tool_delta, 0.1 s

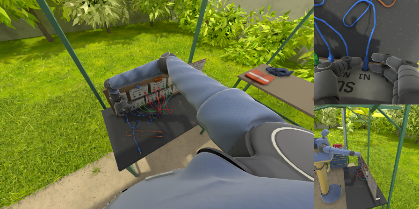R -310 824 607, 5 100 9, -86 8 -50, 23, tips 0 -24 159, 15 22 160, -15 21 160. Base. Head -23 49. Camera 913, 0 76 65, 100 0 0

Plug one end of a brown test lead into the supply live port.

R500500500500500500501t500500500i500502500m500500500 B500500500
